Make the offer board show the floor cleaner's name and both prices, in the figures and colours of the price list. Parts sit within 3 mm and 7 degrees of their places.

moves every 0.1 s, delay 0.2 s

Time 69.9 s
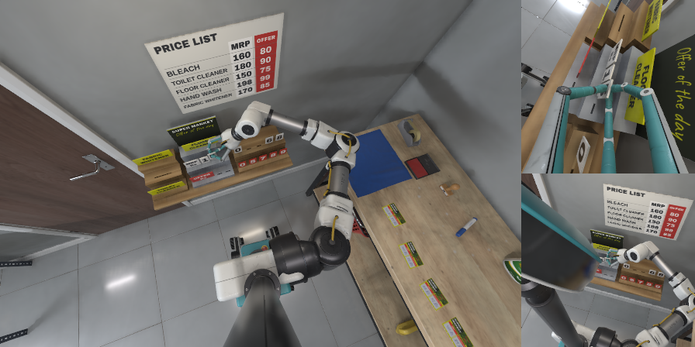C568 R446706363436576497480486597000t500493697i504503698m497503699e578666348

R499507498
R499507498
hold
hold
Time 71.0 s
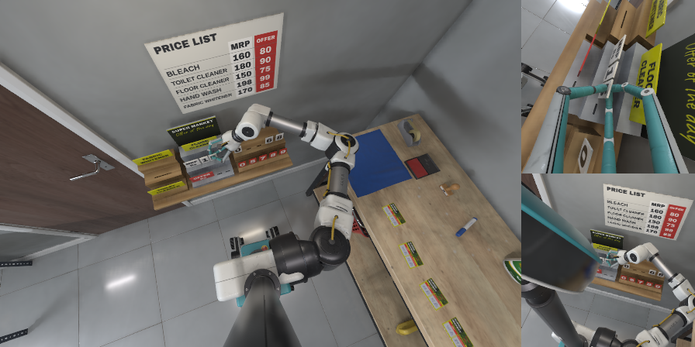C568 R446709363436577497480487597001t500491698i505505699m496504699e578668348

R499491498t500494500i506503500m494503500
R500483499t500491501i507503500m489505500
R504474500t500493501m491503500
R511468502501500501500t500498501i503501500m496501500
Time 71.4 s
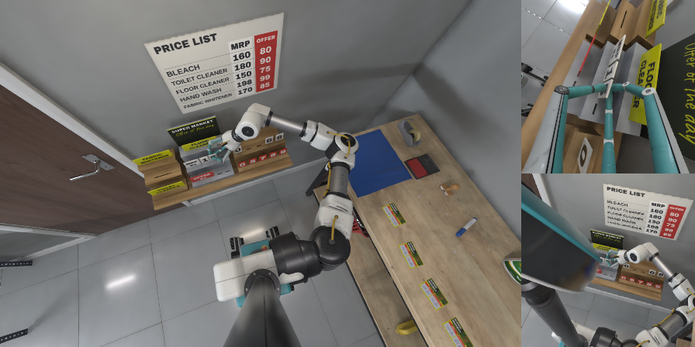C568 R446709363436577497480487597008t500488698i508506699m493506699e578667348

R527467508501501502500t500502500
R543470513502501503500t500502500
R557480518e551496478
R562491519502501503500e553501473
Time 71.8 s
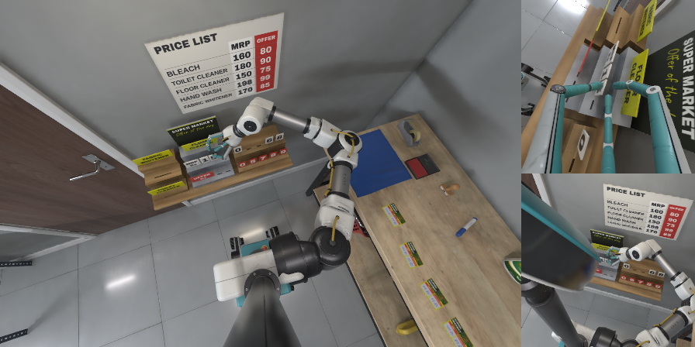C568 R450700364435576498480486597022t500482699i514508699m485509699e581664347

R555507517e549507472
R543520513502501502500
R526528508
R513530503501500501500
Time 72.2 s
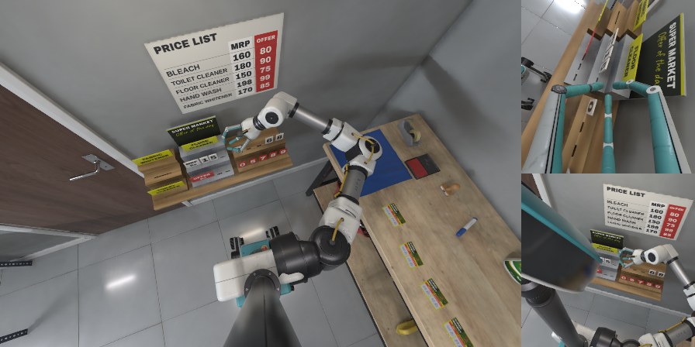C568 R468696370433574500482483597021t500483699i514508699m485509699e597663339

R504527500
R500523499
R499515499
hold
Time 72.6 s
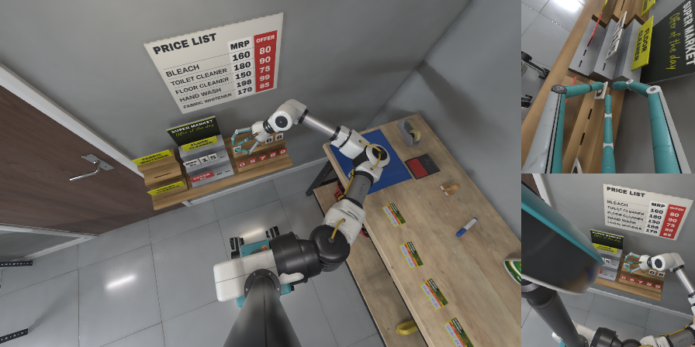C568 R474705373431573501483482597021t500483699i514508699m485509699e603668335

hold
hold
hold
Rt500504500i497498500m504497500
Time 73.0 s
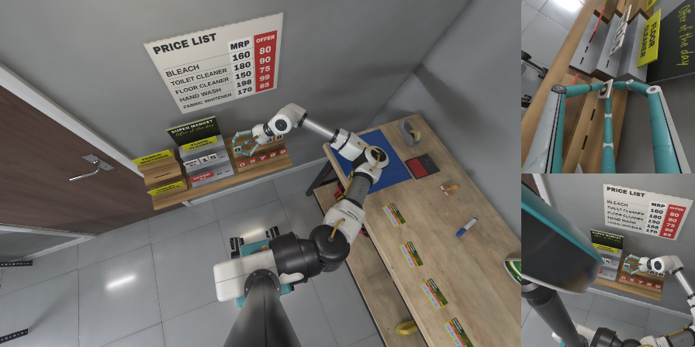C568 R474709373431573501483482597021t500483699i514508699m485509699e603669334

hold
Rt500504500i497498500m504498500
Rt500504500i497498500m504498500
Rt500504500i497498500m504498500
Rt500504500i497498500m504498500
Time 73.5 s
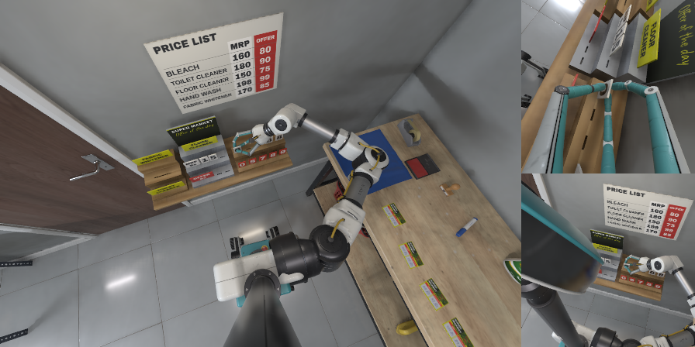C568 R474709373431573501483482597012t500488699i511506699m489506699e603669334

Rt500499500i496498500m504497500
Rm500499500
Ri496497500
Ri496497500
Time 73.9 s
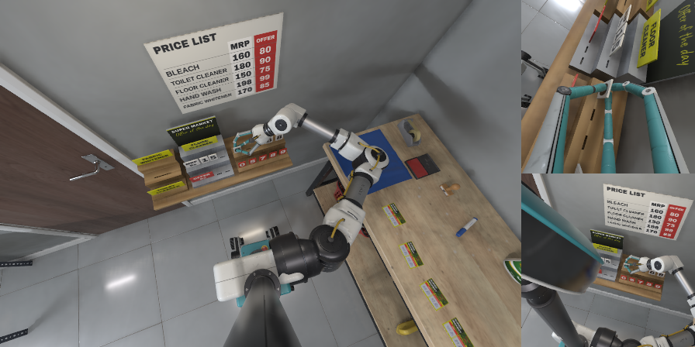C568 R474709373431573501483482597006t500489699i507505699m493504700e603669334

Ri496497500
Rt500511496i487492494m515492494
Rt500522491i474485485m529484485
Rt500530486i465479476m538479477
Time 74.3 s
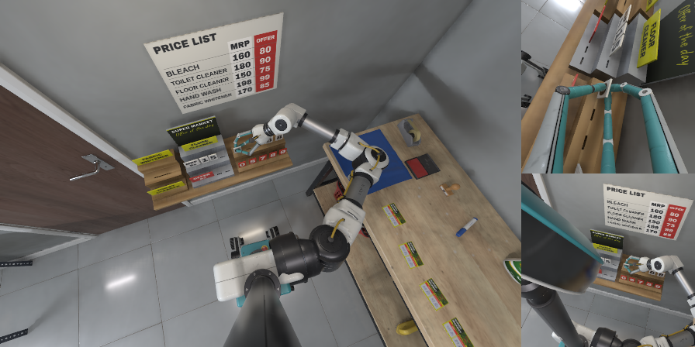C568 R474709373431573501483482597004t500488699i504503700m493504700e603669334

R499496498
R499490498t500528487
R498482498
R495476497
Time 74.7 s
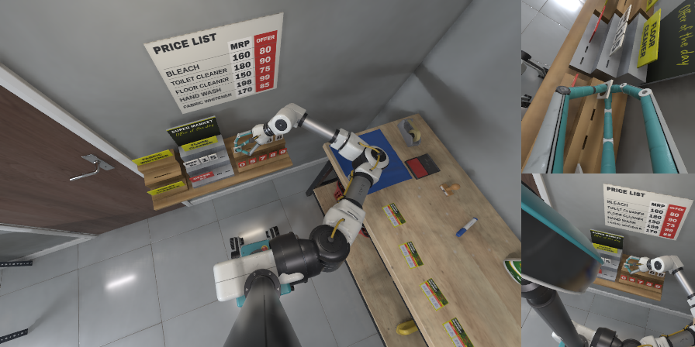C568 R474709373431573501483482597000t500492697i502502699m496503699e603669334

R487475494500499499500
R474476490499497498500
R463481487499496498500
R455489485498496498500e464493522
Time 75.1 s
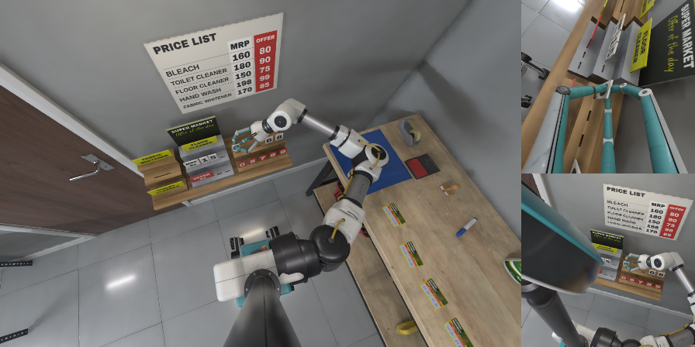C568 R472702372432573501482482597000t500492697i502503699m495503699e602667335

R458497485499497498500
R467504487
R478510491500499500500
R489515495
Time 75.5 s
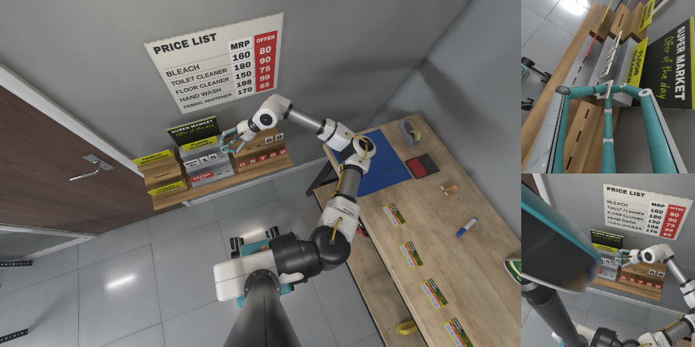C568 R460699367433575497478484596000t500492697i502503699m495503699e591665342

R495514497
hold
hold
hold
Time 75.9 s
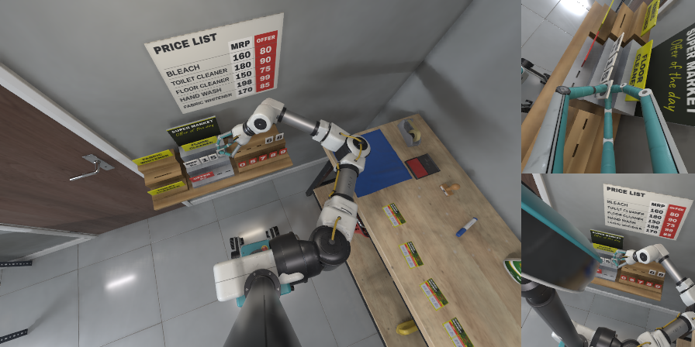C568 R456703366433574496477484596000t500492697i502503699m495503699e588666344

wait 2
R499501499500500499500
R498502500501501498500
R498504500
R499505499
R499507498
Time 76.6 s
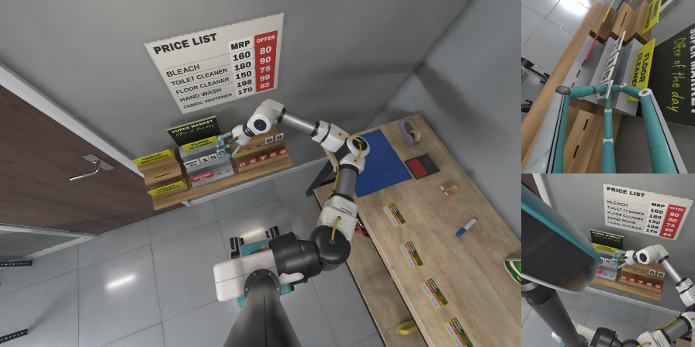C568 R456704366434575497477484596000t500492697i502503699m495503699e587667344

R500507498
R499507499
R499506499
R499506499
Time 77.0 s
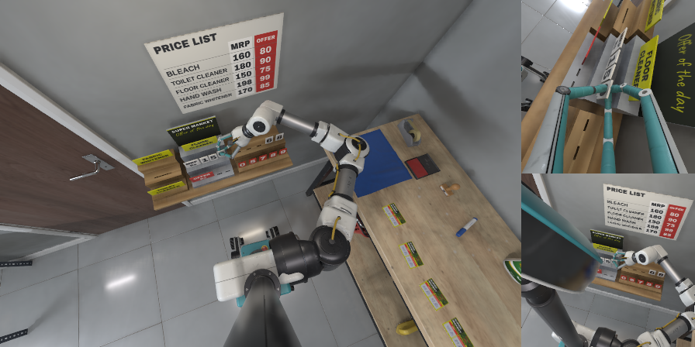C568 R456707366434575497478484596000t500492697i502503699m495503699e587667344

R499506499
hold
R499502498
hold
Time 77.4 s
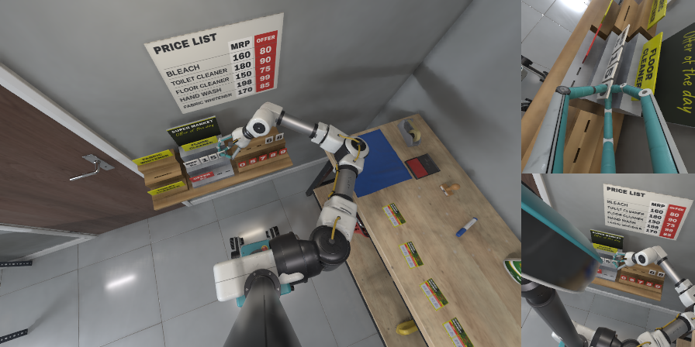C568 R456709366434575497478484596000t500492697i502503699m495503699e587668344

hold
R499500499t500514495i482489491m519489491
R499499499t500499500i499500500m500499500
Ri501500500m499500500
R499498499t500499500i501500500m499500500
Rt500499500i501500500m499500500
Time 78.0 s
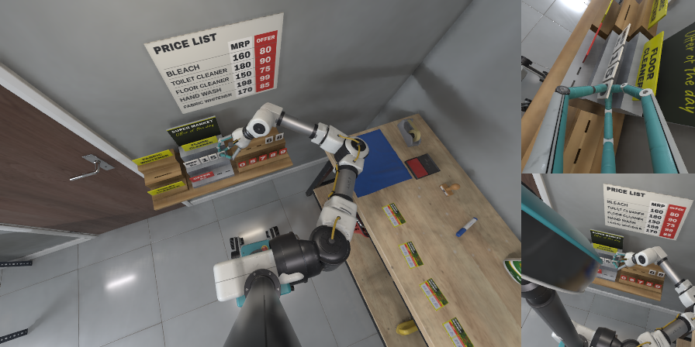C568 R456709366434575498478484596002t500490697i504504699m494504699e587669344

R499496499t500498500i502501500m498501500
R499491498t500492501i510505500m493504500
R499484498t500491501i510505500m493504500
R501476498t500495501i507503500
R505471498500501500500t500500501i502500500
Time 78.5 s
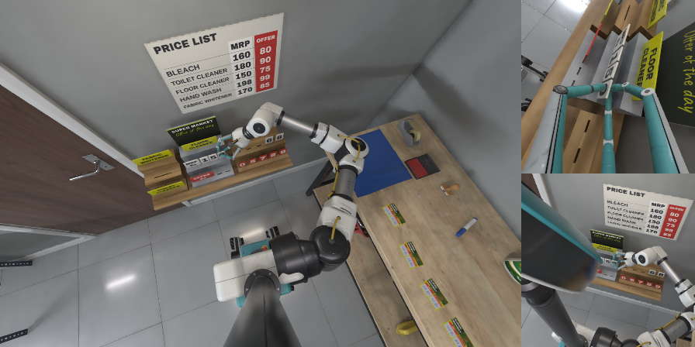C568 R456708366434575497478484596011t500486698i508506699m491506699e587668344

R516472499t500503501m499500500
R528479500
R544493500500501501500t500501500
R555506500501501501500e551503469
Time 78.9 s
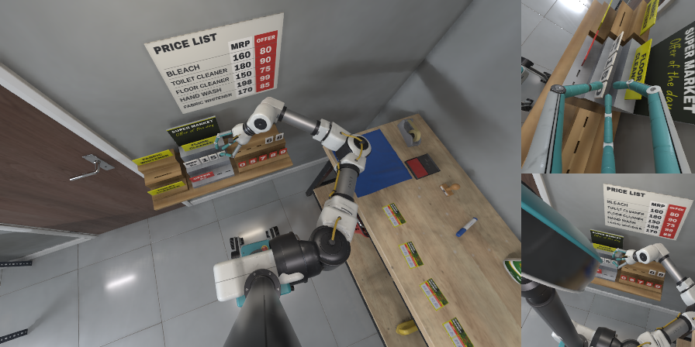C568 R458701366434575498478484596022t500482699i515509699m486509699e588665344

R563515500501502501500e556505462
R565520499e557505457
R566523499500501501500e554504454
R564525500500501501500
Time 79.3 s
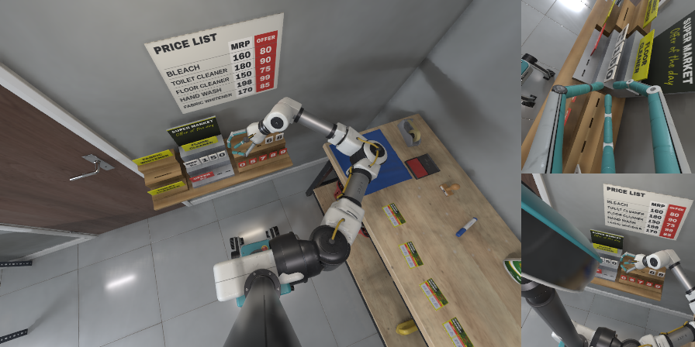C568 R474701367434575500480483596021t500483699i515509699m485509699e603665336

R559526500
R551527499501501500500
R536526499
R523525499
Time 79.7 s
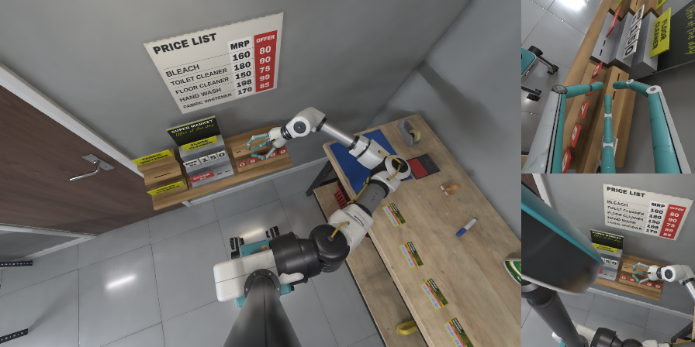C568 R494709367433574501482482597021t500483699i515509699m485509699e618666321

R511522499
R504520499
R501513499500501500500
hold
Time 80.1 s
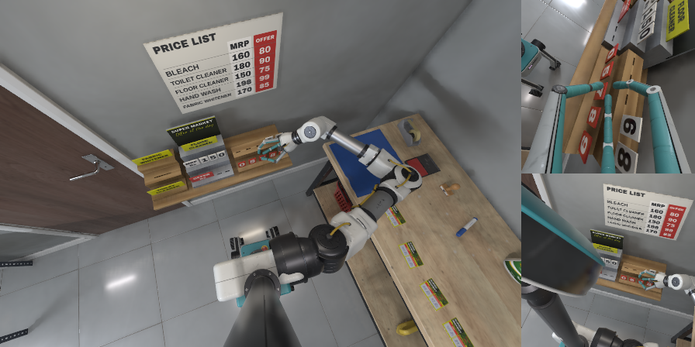C568 R504717368433574502482482597021t500483699i515509699m485509699e624667313

hold
hold
hold
Rt500505500i496498500m504498500
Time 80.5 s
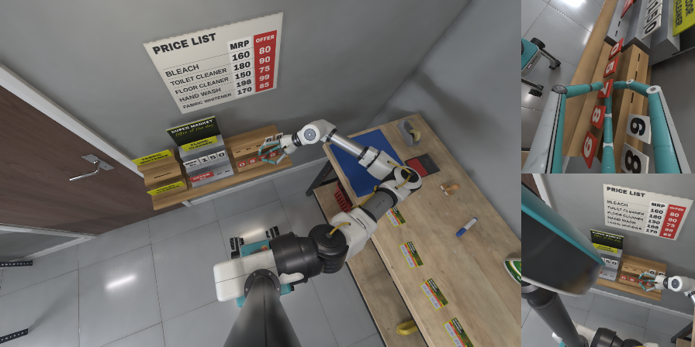C568 R505721368432574502483482597021t500483699i515509699m485509699e625667313

hold
Rt500505500i496498500m504498500
Rt500505500i496497500m504497500
Rt500505500i496497500m504497500
Rt500501500i496497500m504497500
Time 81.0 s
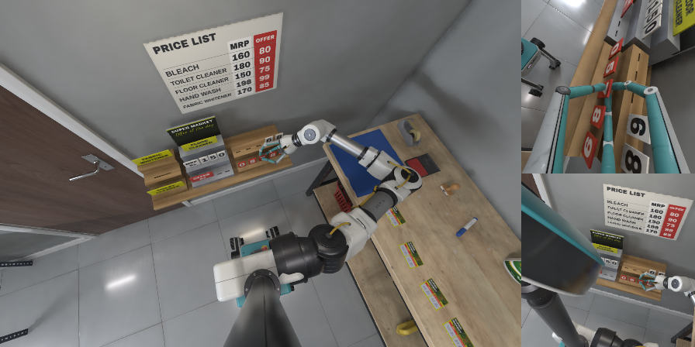C568 R505721368433574502483482597011t500489699i511506699m490506699e625667313

Ri495497500m505497500
Rt500500499i495497499m505497499
Rt500502499i498499499m502499499
Rt500514495i485491493m515491493
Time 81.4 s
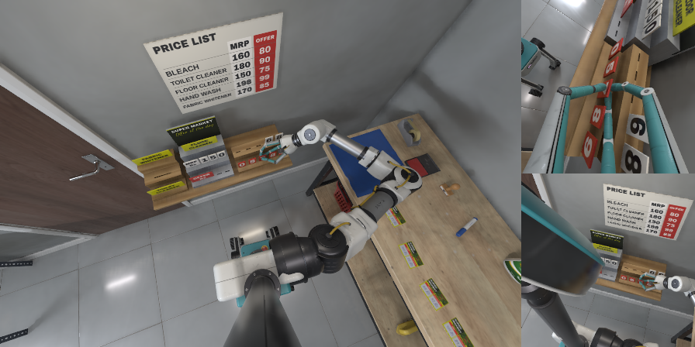C568 R505721368433574502483482597004t500489700i506504700m494504700e625667313

Rt500525489i472483484m528483484
Rt500532485i463478477m537478477
R499495499t500530486m536478477
R499489499
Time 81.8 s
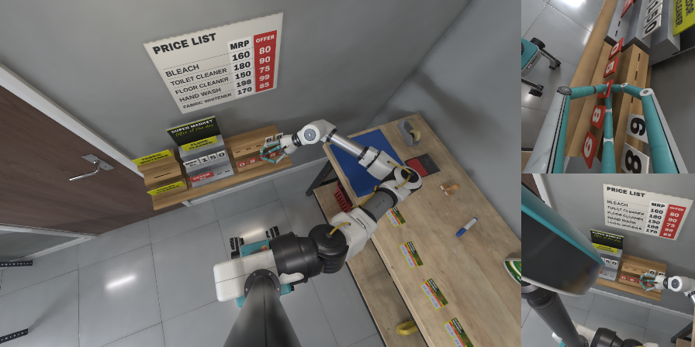C568 R505721368433574502483482597000t500492698i504504699m496504699e625667313

R499480499
R499472499
R497463498500499500500
R494457497
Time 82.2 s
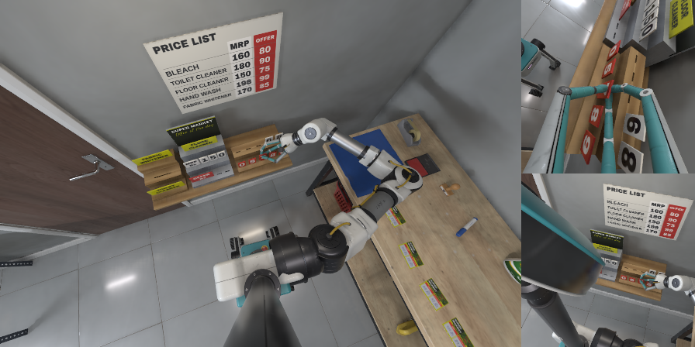C568 R505717368432574502483482597000t500493698i503504699m496504699e625667313

R485457494500498499500
R473464490e486492519
R458476485499498499500e479496526
R446488480
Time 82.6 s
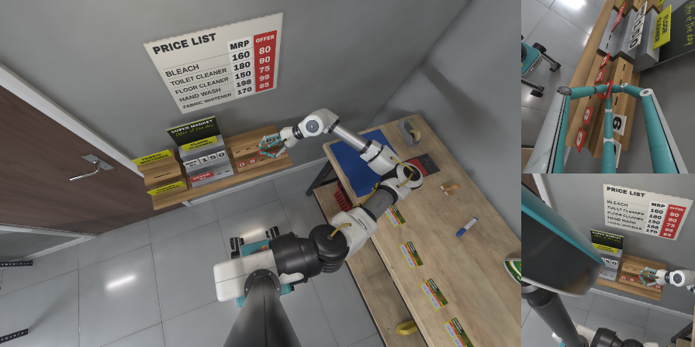C568 R502704367433574501482482597000t500493698i503504699m496504699e623664315

R438497477499498499500
R435502476
R433505476
R433506475500499500500e453503535
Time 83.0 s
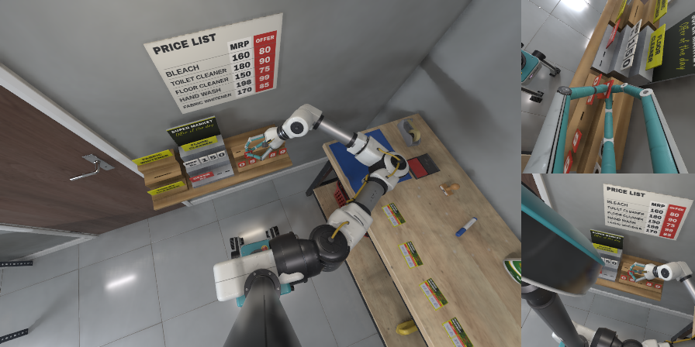C568 R485701361434575499480483596000t500493698i503504699m496504699e615664325

R434508475500498500500
R437512476500498499500
R445518479
R458525484500499500500
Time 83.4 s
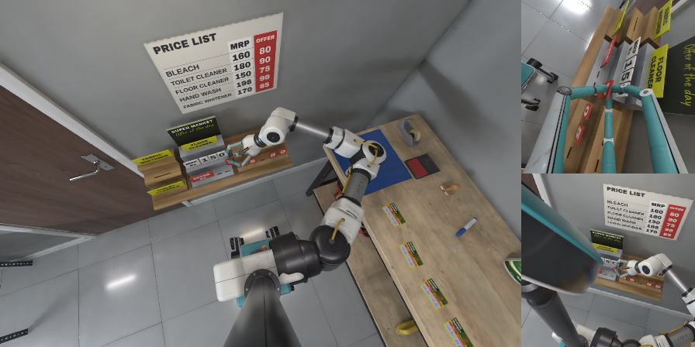C568 R464703353434575498478483596000t500493698i503504699m496504699e599665337

R473528489
R487527494
R495520497500500500500
hold
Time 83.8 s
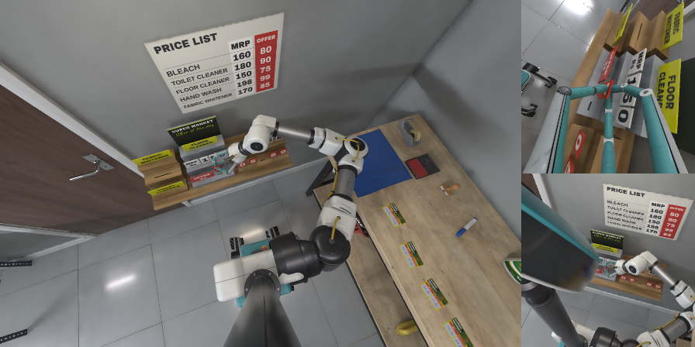C568 R452711349435576497477484596000t500493698i503504699m496504699e587669344

R499505498
hold
hold
hold
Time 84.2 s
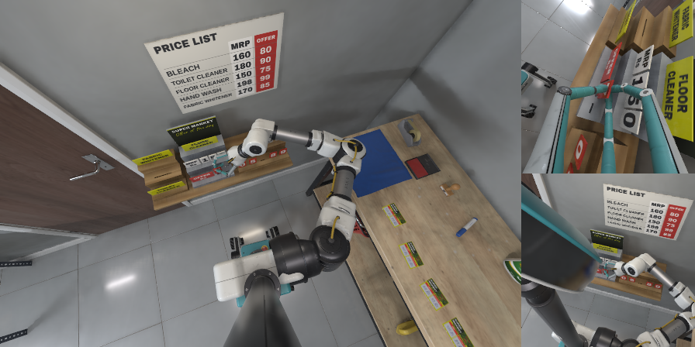C568 R451716348435576497477484596000t500493698i503504699m496504699e586671344

hold
R499500499
R499502499501500500500
R499504499
R499506498
R499506498
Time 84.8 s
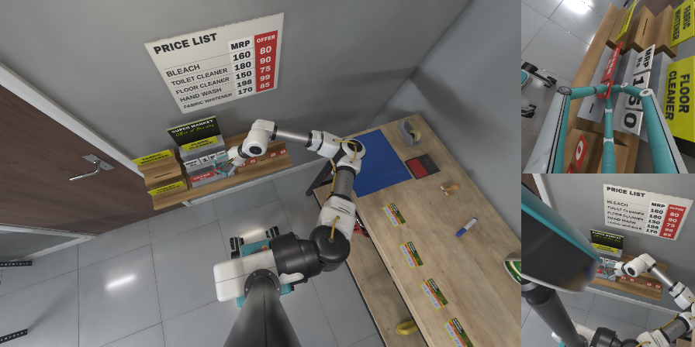C568 R451716348435576497477484596000t500493698i503504699m496504699e586672344

R499507499
R499507499
R499507499
R499507499
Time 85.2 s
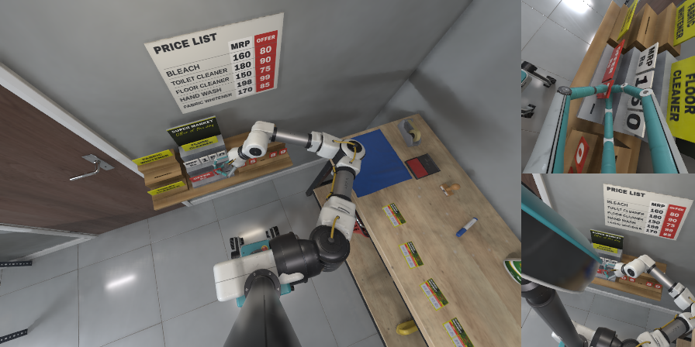C568 R451719348434575497477483596000t500493698i503504699m496504699e586673343

R499506499
hold
R499502498
hold
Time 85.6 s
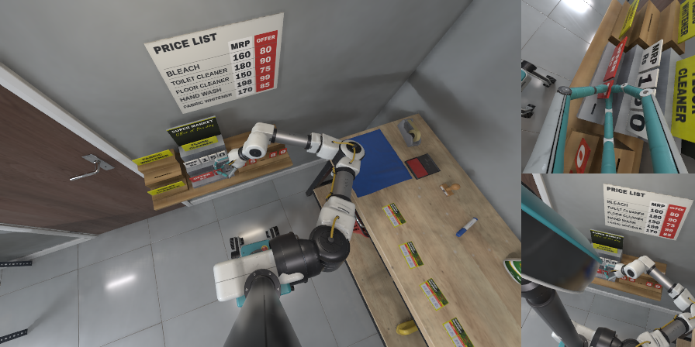C568 R451721349434576497477483596000t500493698i503504699m496504699e586674343

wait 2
R499500499t500515494i481488490m519488490
Rt500499500i500500501m500500501
R499499499i501500500m499500500
Rt500499500i501500500m499500500
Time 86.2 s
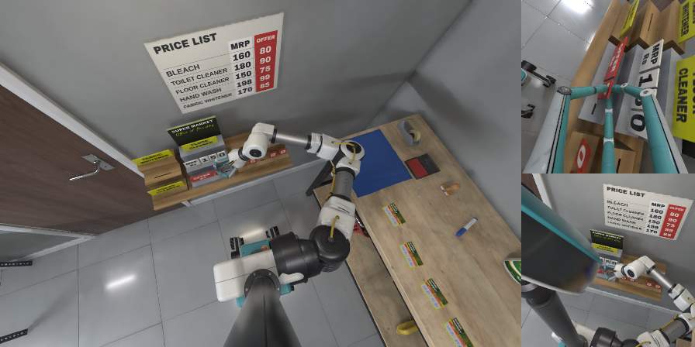C568 R451721349434575497477483596002t500492698i505505700m495505700e586674343

R499498498t500499500i501500499m499500499
R499496498t500498499i502501499m498501499
R499491498t500492501i508504500m492504500
R499485499t500491501i509503500m492503500
R502478500t500495501
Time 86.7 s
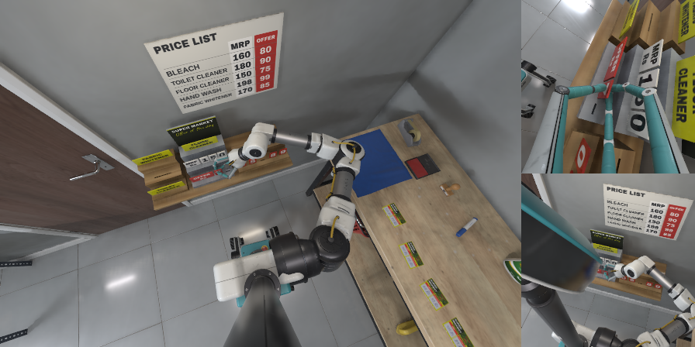C568 R451721348435576497477483596007t500489697i507507699m493506699e586674343

R507473501t500500501i502500500m498500500
R519470506501501500500
R533471510
R547477515500502501500e544487478
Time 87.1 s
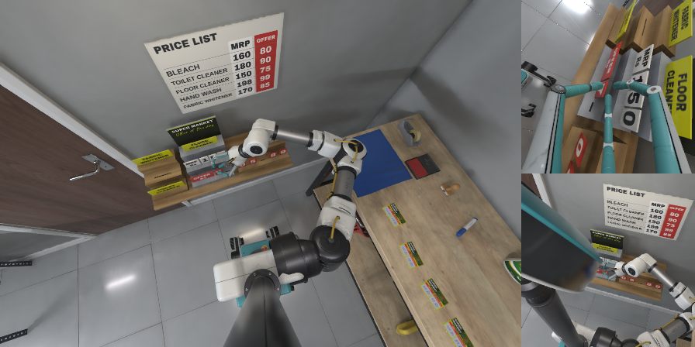C568 R452714349434575497477483596021t500483699i515509699m486509699e587672343

R555483518500502501500
R560489519500502502500
R561493520
R559500520500502501500
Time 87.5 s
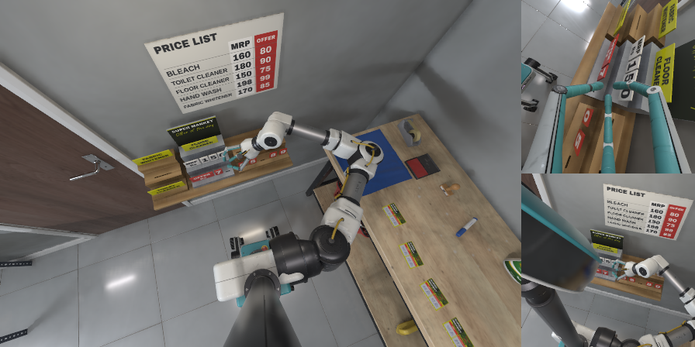C568 R467707354434575499479483596021t500483700i515509699m486509699e599667338

R555507518500502501500
R543518514500502501500
R531526509
R517528505
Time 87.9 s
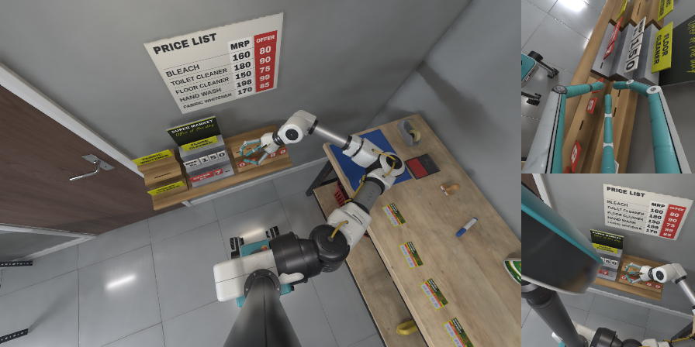C568 R486707361432574501481482597021t500483700i515509699m486509699e613667326

R507527501501501500500
R501523499
R500519498
R499512499
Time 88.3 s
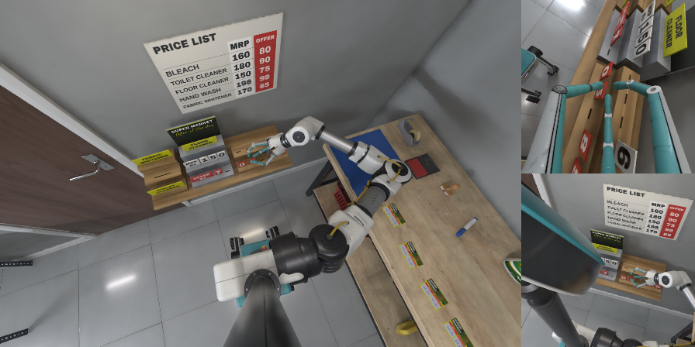C568 R492716363432573501483482597021t500483700i515509699m486509699e619669320

hold
R499502499
hold
hold
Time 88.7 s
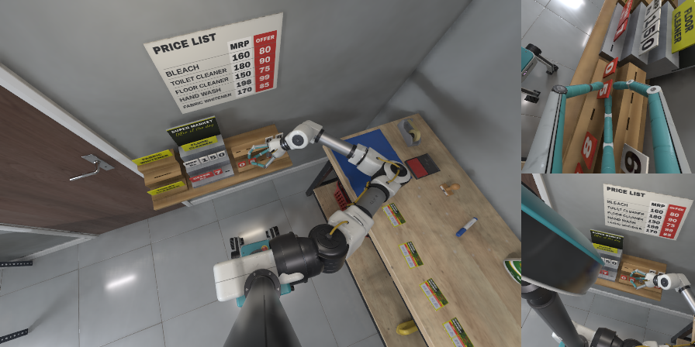C568 R492721363432573502483481597021t500483700i515509699m486509699e619670319

hold
Rt500505500i497498500m504498500
hold
Rt500505500i497498500m504498500
Rt500505500i497498500m504497500
Rt500505500i497498500
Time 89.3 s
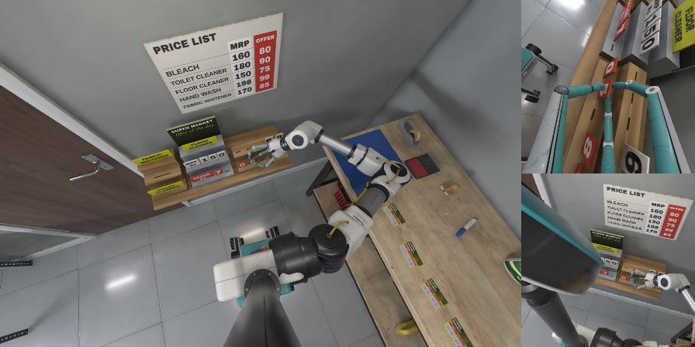C568 R492721363432573502483481597014t500487700i512508699m488507699e619671319

Rt500502500i497498500m504497500
Rt500500499i496497500m499500500
Ri496497500m499500500
Ri496497500
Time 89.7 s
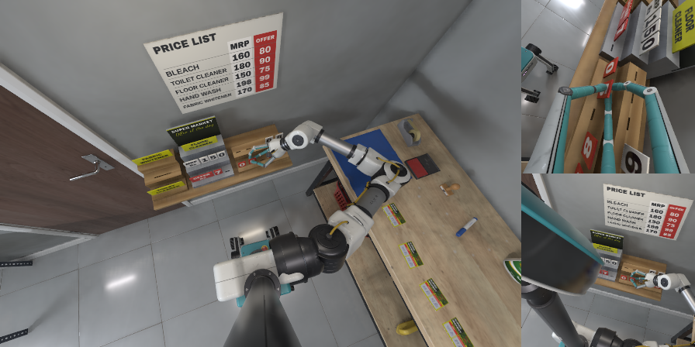C568 R492721363432573502483481597007t500491700i510506699m492505700e619671319

Ri495497500
Ri498498499m502499499
Rt500512495i485491492m516491493
R499495499t500524490i472483484m529483485
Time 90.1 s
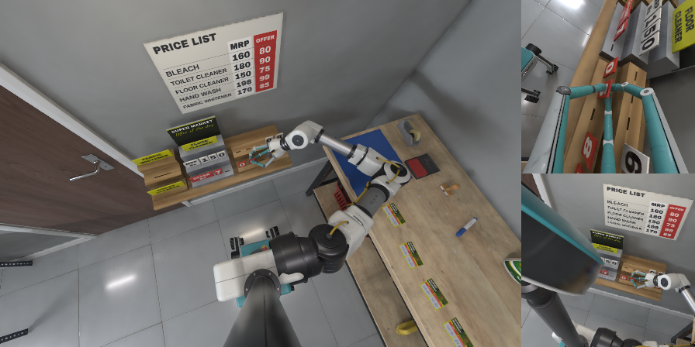C568 R492721363432573502483481597006t500489699i506504700m491505700e619671319

R499489499t500530486i464478477m536479479e501494500
R499480499m534479479e501490501
R499472499
R497463498499499500500i466478478
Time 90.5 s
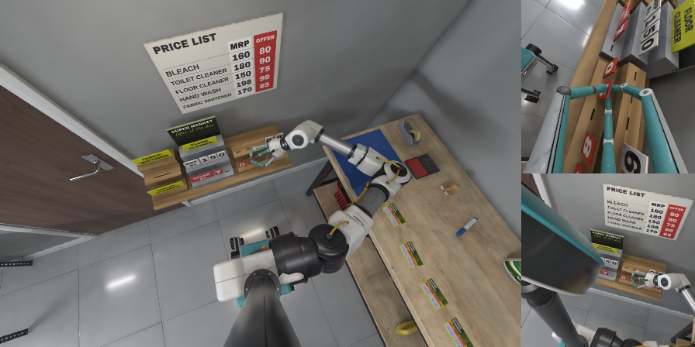C568 R492720363432573502483481597000t500492698i503504699m495504698e619670319

R494456497499498499500
R485457494
R472464489500498499500
R457476484499498499500
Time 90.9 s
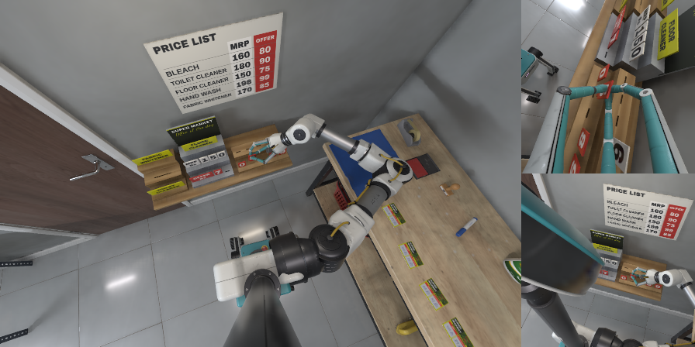C568 R491710363432573501482482597000t500493697i503504698m496504698e618666321

R445488480499498499500
R439501478499498499500e458502534
R439512478500498499500
R448523480500498499500
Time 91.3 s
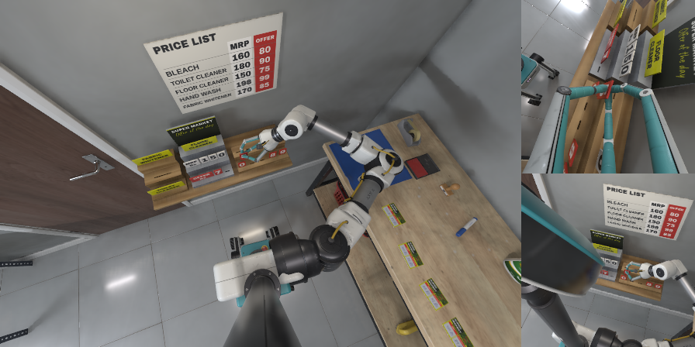C568 R480701359433574499480483597000t500493697i503504698m496504698e610665330

R462532485500498499500
R477534490
R489530495
R496522497
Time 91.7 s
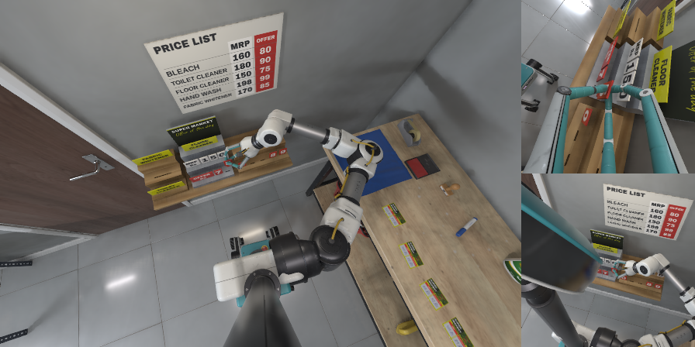C568 R463707353434575497477484596000t500493697i503504698m496504698e597667339

hold
hold
hold
hold
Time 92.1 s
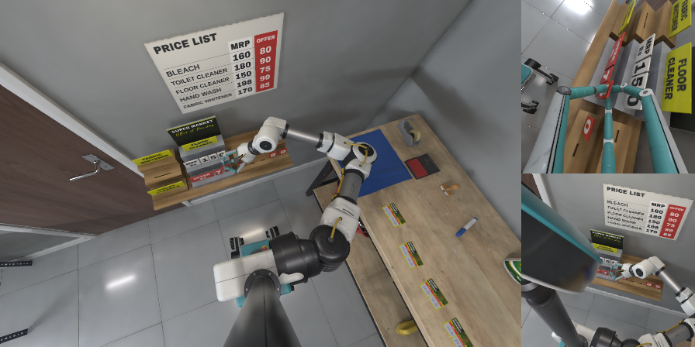C568 R461715352434575496477484596000t500493697i503504698m496504698e595671339

hold
R499500499500499500500
R499502500500498500500
R499504500
R499505499
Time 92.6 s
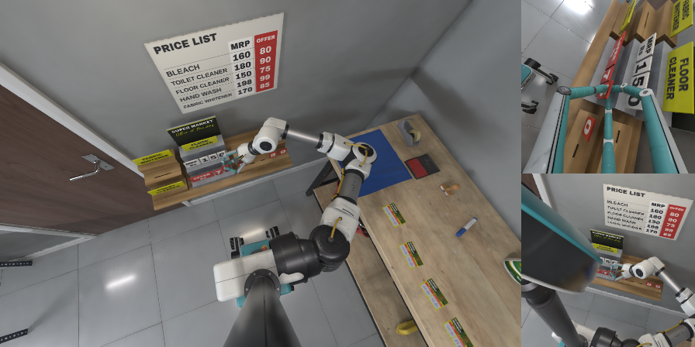C568 R461716352434575496476484596000t500493697i503504698m496504698e595672339

R499506498
R499506498
R499506499
R499506499
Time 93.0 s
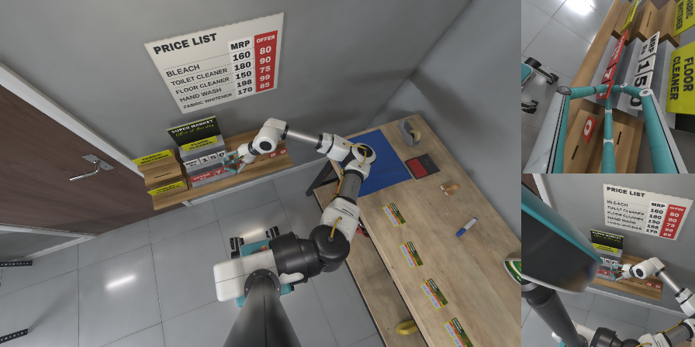C568 R461718352434575495475484596000t500493697i503504698m496504698e595673339

R499507499
R499507498
R499506498
hold
